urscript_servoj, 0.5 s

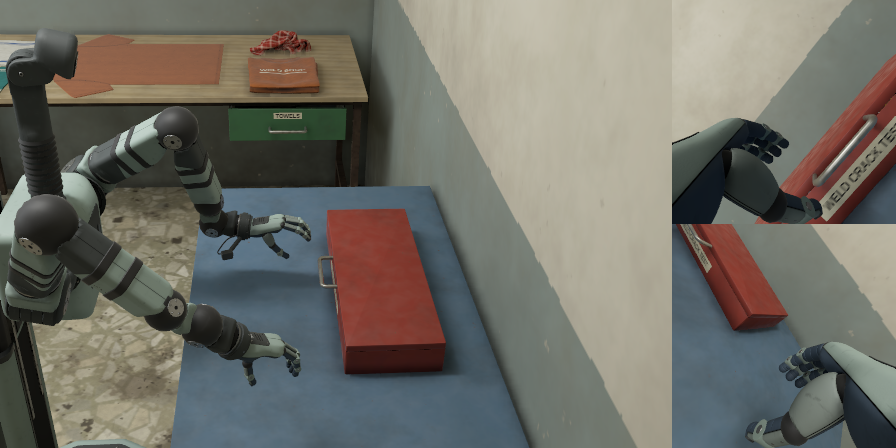R joints 166 30 -19 120 -14 -5 -48, 490 -311 154, 16 7 -99, 93 33 17, 61, tips 13 3 104, 18 76 105, 4 76 106, -11 77 103. L joints 133 -17 -7 129 0 80 17, 552 174 115, 73 -7 -68, -67 8 -73, 62, tips 12 -2 104, 18 -76 105, 3 -76 105, -10 -77 102. Torso joints 660. Base. Camera 494 -1407 1132, 8 85 -52, 100 -8 3
servoj([2.9024, 0.5154, -0.3300, 2.1005, -0.2491, -0.0847, -0.8379]) # right
rq_move(62) # right
set_thumb([0.013, 0.003, 0.104]) # right
set_index([0.018, 0.076, 0.105]) # right
set_middle([0.004, 0.076, 0.106]) # right
set_ring([-0.011, 0.077, 0.103]) # right
servoj([2.3165, -0.3036, -0.1308, 2.2489, 0.0035, 1.4015, 0.2914]) # left
rq_move(60) # left
set_thumb([0.012, -0.002, 0.104]) # left
set_index([0.018, -0.076, 0.105]) # left
set_middle([0.003, -0.076, 0.105]) # left
set_ring([-0.010, -0.077, 0.102]) # left
set_torso([0.660])
set_base([0.000, 0.000, 0.0000])

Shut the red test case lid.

servoj([2.9014, 0.5153, -0.3293, 2.1001, -0.2490, -0.0844, -0.8376]) # right
set_thumb([0.013, 0.002, 0.104]) # right
rq_move(59) # left
set_index([0.017, -0.077, 0.105]) # left
set_middle([0.003, -0.077, 0.105]) # left
set_base([-0.082, 0.000, 0.0001])
